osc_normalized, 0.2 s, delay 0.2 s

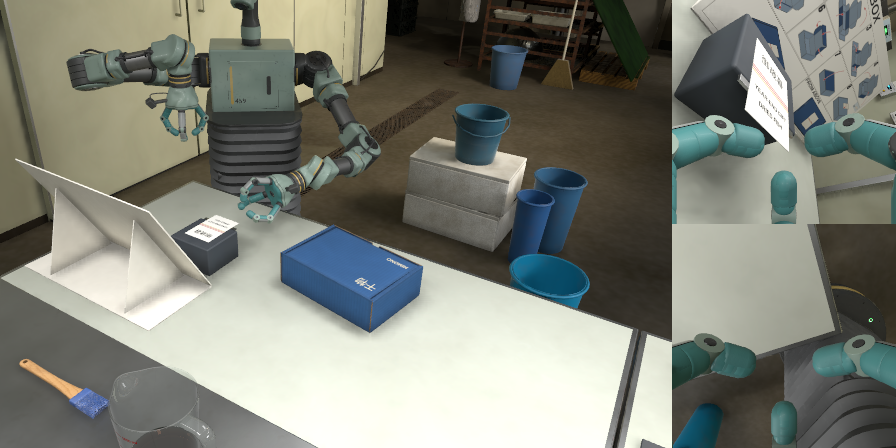R 399 -205 189, 0 0 -100, -100 0 0, 41, tips 0 -28 132, 25 14 133, -25 14 133. L 672 -55 100, 48 -86 -17, 14 -11 98, 30, tips 0 23 132, 19 -12 133, -20 -11 132. Base. Camera 2003 -58 803, -86 16 -49, 16 99 4

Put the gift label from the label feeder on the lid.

[0.000, 0.000, 0.000, 0.000, 0.000, 0.000, 0.42, 0.000, 0.000, 0.000, 0.000, 0.000, 0.000, 0.000, 0.000, 0.000, 0.002, 0.003, 0.000, 0.000, 0.000, 0.000, 0.58, 0.000, 0.000, 0.000, 0.000, 0.000, 0.000, 0.000, 0.000, 0.000, 0.000, 0.000, 0.000]
